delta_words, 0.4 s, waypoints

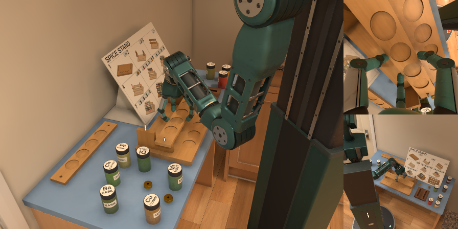R -5 611 872, 1 100 0, 13 0 -99, 66, tips 0 -39 152, 44 25 152, -30 17 152. Base. Camera 680, -2 57 82, 100 3 0

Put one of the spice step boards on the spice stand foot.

R down 1 tipaway 0 open 4t500492501i498499501m492504500 B500500501
